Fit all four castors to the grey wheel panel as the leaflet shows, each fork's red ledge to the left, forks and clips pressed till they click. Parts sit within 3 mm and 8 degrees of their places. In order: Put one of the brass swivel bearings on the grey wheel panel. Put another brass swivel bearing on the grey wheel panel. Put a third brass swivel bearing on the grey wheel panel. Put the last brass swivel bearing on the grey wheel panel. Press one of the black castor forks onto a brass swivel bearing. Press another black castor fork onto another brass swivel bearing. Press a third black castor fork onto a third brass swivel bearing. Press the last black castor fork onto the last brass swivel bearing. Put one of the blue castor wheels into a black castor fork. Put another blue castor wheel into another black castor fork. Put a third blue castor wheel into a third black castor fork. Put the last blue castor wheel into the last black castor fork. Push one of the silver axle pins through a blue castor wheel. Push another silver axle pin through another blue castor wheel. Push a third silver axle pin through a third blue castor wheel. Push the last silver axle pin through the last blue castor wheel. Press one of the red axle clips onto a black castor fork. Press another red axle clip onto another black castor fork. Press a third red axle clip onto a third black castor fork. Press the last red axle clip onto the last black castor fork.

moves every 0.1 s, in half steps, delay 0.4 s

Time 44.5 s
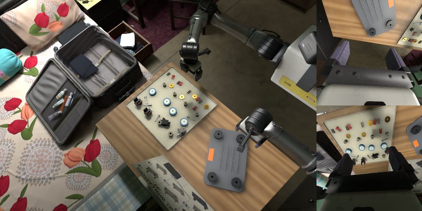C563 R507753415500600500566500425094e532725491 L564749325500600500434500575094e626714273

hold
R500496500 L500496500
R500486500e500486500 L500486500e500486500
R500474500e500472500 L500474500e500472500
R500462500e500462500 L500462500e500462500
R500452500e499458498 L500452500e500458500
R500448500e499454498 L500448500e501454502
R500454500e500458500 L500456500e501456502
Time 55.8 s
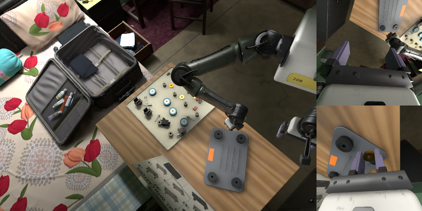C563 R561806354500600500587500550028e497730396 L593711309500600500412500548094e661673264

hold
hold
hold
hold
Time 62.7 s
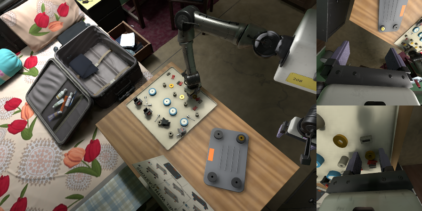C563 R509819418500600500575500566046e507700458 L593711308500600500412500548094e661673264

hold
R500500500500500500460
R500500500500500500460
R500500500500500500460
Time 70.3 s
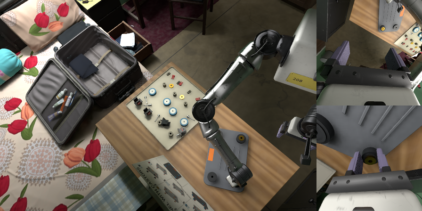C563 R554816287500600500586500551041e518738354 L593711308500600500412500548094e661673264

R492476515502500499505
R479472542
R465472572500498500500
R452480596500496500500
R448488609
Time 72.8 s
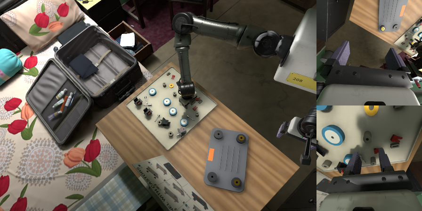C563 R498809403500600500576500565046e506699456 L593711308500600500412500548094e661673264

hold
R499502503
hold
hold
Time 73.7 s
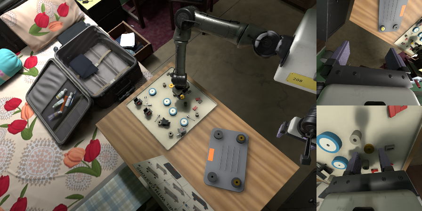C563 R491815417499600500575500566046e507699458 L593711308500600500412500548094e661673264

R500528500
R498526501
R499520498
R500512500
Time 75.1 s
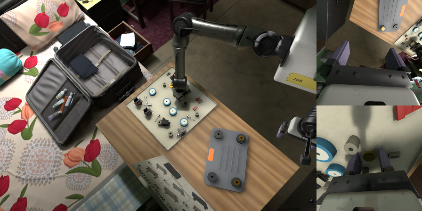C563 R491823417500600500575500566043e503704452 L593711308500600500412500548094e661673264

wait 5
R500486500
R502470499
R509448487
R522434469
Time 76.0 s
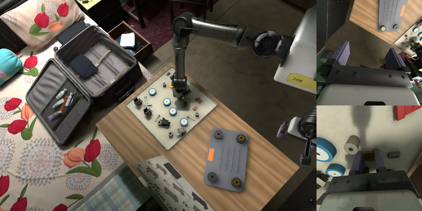C563 R491823417500600500575500566027e503704452 L593711308500600500412500548094e661673264

R543438440500498500500
R561452417500496500500
R571468401500496500500
R572480398499496498500
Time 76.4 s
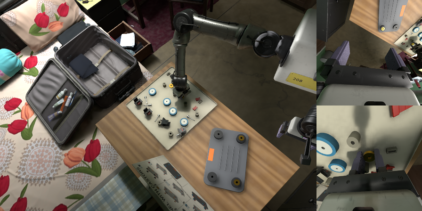C563 R492817416500600500575500566027e506701456 L593711308500600500412500548094e661673264

R574490398499496498500
R574496399500496500500
R574500398500496500500
R574502398500496500500e467550400
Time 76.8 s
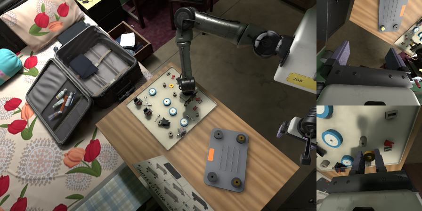C563 R506805397500600500574500568027e504702453 L593711308500600500412500548094e661673264

R574504398499496498500
R571504401
R566508413500498500500
R555512427500498500500
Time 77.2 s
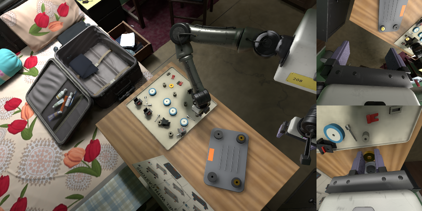C563 R520804378500600500572500570027e498710440 L593711308500600500412500548094e661673264

R536518452
R520518477
R505512493
hold
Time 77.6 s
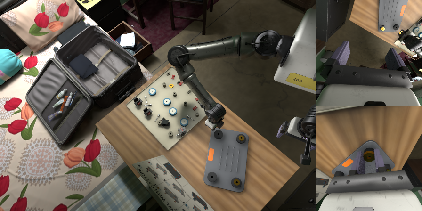C563 R535806357500600500570500571027e495721417 L593711308500600500412500548094e661673264

hold
hold
R501500502
hold
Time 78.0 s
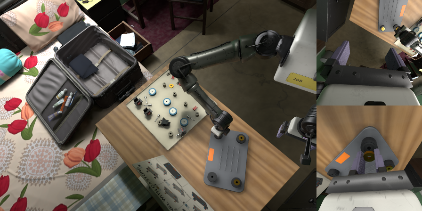C563 R541809350500600500570500571027e495726407 L593711308500600500412500548094e661673264

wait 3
R498512501500498500504
R499522503
R499524503501500502500
R498520501
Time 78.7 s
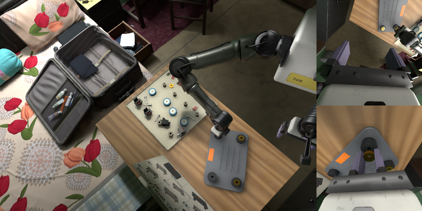C563 R541809350500600500570500571027e495726408 L593711308500600500412500548094e661673264

R500516500
R502510499
R501506497
hold
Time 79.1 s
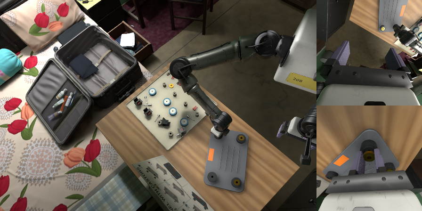C563 R540813350500600500570500572027e496728407 L593711308500600500412500548094e661673264

R501502497
R502504499
hold
R500506500
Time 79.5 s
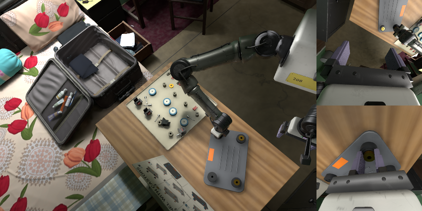C563 R540815350500600500570500572027e496729406 L593711308500600500412500548094e661673264

hold
R501508502
hold
hold
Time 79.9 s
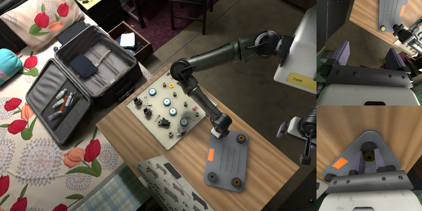C563 R540815350500600500570500572027e496729406 L593711308500600500412500548094e661673264

hold
R502500499500500500500
hold
hold
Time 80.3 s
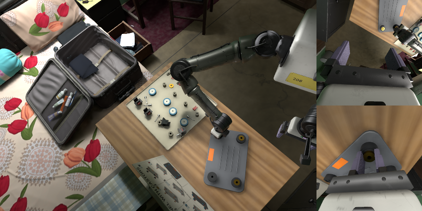C563 R540816350500600500570500572028e496729406 L593711308500600500412500548094e661673264

hold
R500500500500500500514
hold
hold
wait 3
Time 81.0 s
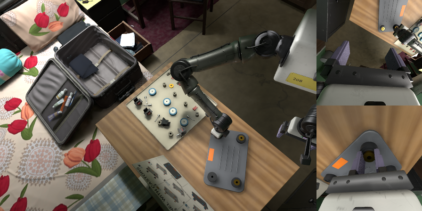C563 R541816350500600500570500572027e496729406 L593711308500600500412500548094e661673264

hold
R499494503
R497484504500500500505
R484474522500498500500
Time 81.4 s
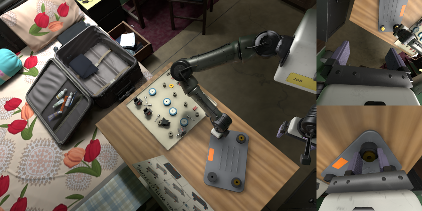C563 R541816350500600500570500572041e496729406 L593711308500600500412500548094e661673264

R466470544500494500500
R449474571500492500500
R437482588502490499500
R430490596502488499500
R428494597500486500500
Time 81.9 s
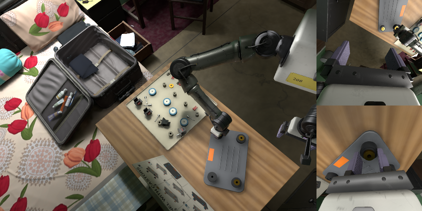C563 R539813352500600500569500572041e496727409 L593711308500600500412500548094e661673264

R429498599500486500500
R431500598500486500500
R428500597500484500500
R428500597500482500500
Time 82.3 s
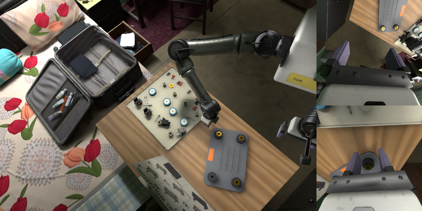C563 R524808372500600500563500578046e497713435 L593711308500600500412500548094e661673264

R428500597500484500500
R430500596500484500500e531464552
R430500596500484500500e528474542
R428502597500484500500e523476533
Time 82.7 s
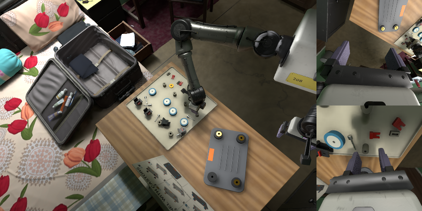C563 R511808390500600500554500584046e502705449 L593711308500600500412500548094e661673264

R428504597501486502500e514480520
R430510596501486502500e512488514
R436516586500488500500
R448522574500492500500
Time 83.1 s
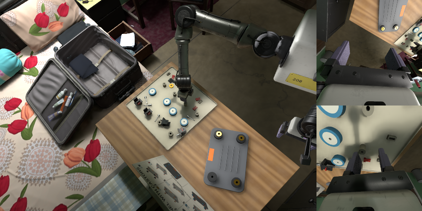C563 R493808414501600500543500590046e509696461 L593711308500600500412500548094e661673264

R465524549501494502500
R480524526
R491516509500498500500
hold
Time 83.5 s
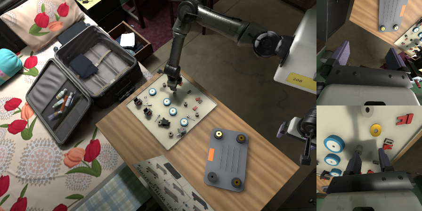C563 R480810432500600500535500594046e510695463 L593712309500600500412500548094e661674264

R500502500
hold
hold
R500502500
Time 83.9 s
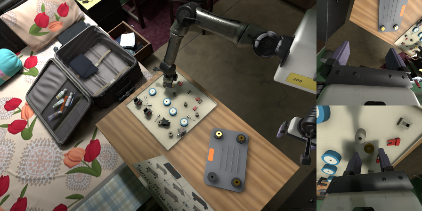C563 R474815439500600500532500595046e509698461 L593711308500600500412500548094e661673264

R500508500
R500518500
R499524498
R499528498
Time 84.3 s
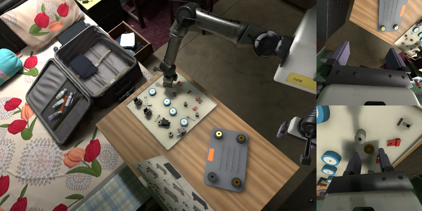C563 R474815439500600500532500595046e509698460 L593711308500600500412500548094e661673264

R500526500
R501520502
R501512502
hold
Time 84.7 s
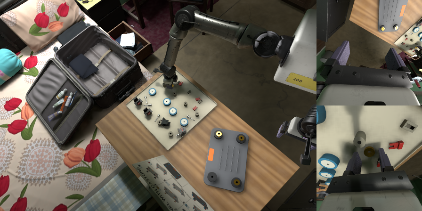C563 R474819439500600500532500595046e507700458 L593711308500600500412500548094e661673264

hold
R500500500500500500460
R500500500500500500460
R500500500500500500460
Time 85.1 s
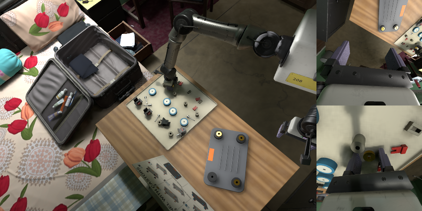C563 R474823439500600500532500595046e505703455 L593711308500600500412500548094e661673264

hold
hold
R500500500500500500461
hold
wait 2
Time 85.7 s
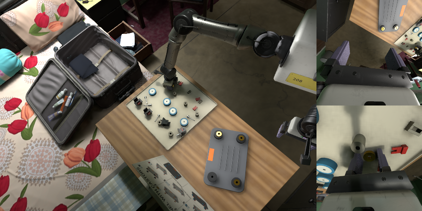C563 R474823439500600500532500595034e505703455 L593711308500600500412500548094e661673264

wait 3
R500486500
R501470497
R505446484
R514432461
R525436429500498500500
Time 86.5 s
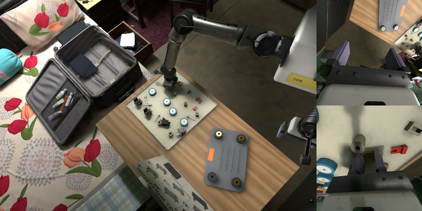C563 R474823439500600500532500595027e505703455 L593711308500600500412500548094e661673264

R534452400
R539470382
R540482376499498498500
R543490377
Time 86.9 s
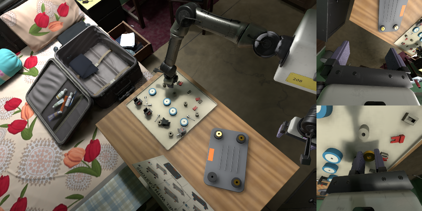C563 R476811433500600500532500595027e510695462 L593711309500600500412500548094e661673264

R544496379500498500500
R543500377500498500500
R541500378500498500500
R539500379500496500500
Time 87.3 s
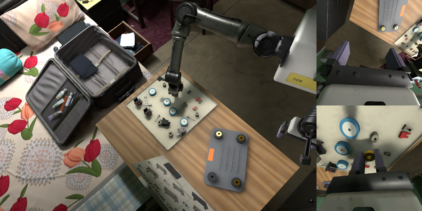C563 R485804408500600500531500595027e506698457 L593711308500600500412500548094e661673264

R541500378e468542415
R542502380499498498500e472536409
R539500379
R542502380500498500500
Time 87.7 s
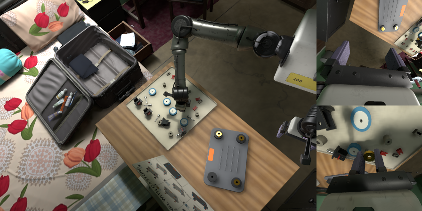C563 R493804385500600500530500596027e501705447 L593711308500600500412500548094e661673264

R541500378498496501500
R541500378
R541498378500498500500
R542500380e510524383
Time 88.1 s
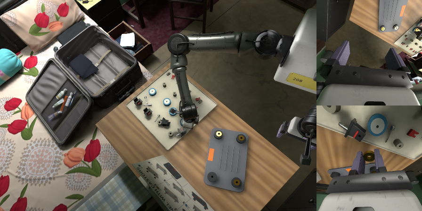C563 R503804356501600500528500596027e494716422 L593711308500600500412500548094e661673264

R542502380500498500500
R539502379
R541504383
R538508393498498501500
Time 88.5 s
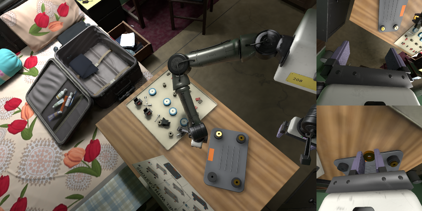C563 R513804329500600500526500597027e495723397 L593711308500600500412500548094e661673264

R532512409
R519516441
R510518470
R502512490
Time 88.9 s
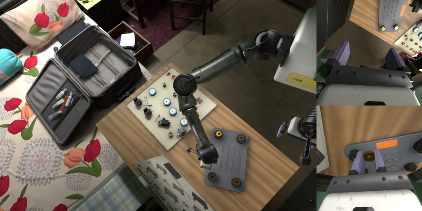C563 R522805303501600500525499597027e502729374 L593711308500600500412500548094e661673264

hold
hold
hold
R501502502
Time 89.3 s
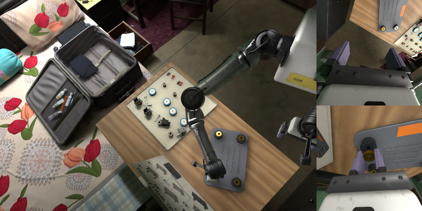C563 R526808292500600500524500597027e507731366 L593711308500600500412500548094e661673264

hold
R500500500
hold
hold
R498512501500500500504
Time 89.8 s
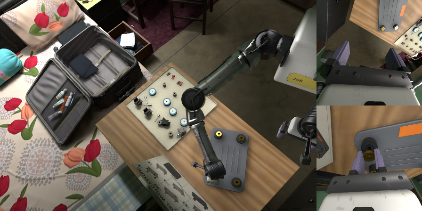C563 R526809292500600500524500597027e507732366 L593711308500600500412500548094e661673264

R498522501
R498526501
R500520500
R498514501
R500510500
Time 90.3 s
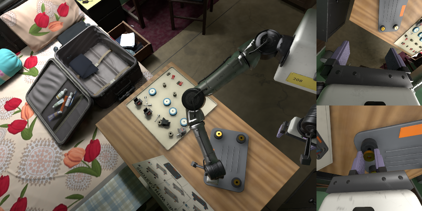C563 R526811292500600500524500597027e508732366 L593711308500600500412500548094e661673264

R502506499
R502504499
R502504499e501496493
hold
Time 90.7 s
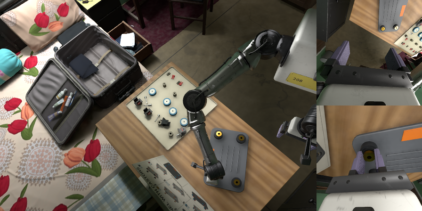C563 R525815292500600500524500597027e509735365 L593711308500600500412500548094e661673264

R502502499
R500504500
hold
R500502500
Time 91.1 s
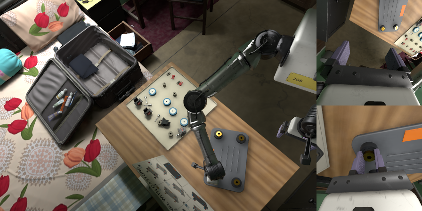C563 R526816292500600500524500597027e509735364 L593711308500600500412500548094e661673264

hold
hold
R500504500500500500514
hold
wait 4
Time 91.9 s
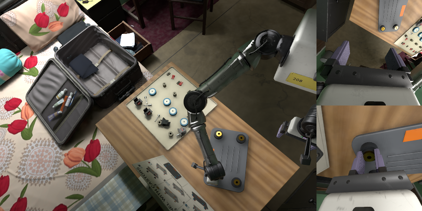C563 R526816292500600500524500597027e509735364 L593711308500600500412500548094e661673264

R501496506
R499484507
R489470519501496506492
R473462543503490514500
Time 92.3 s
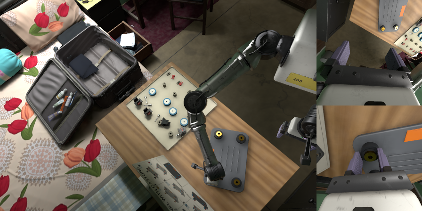C563 R526816291500600500524500597041e510735364 L593711308500600500412500548094e661673264

R455468575506482524500
R443478601506476533500
R437486610505470540500
R435492611503466546500
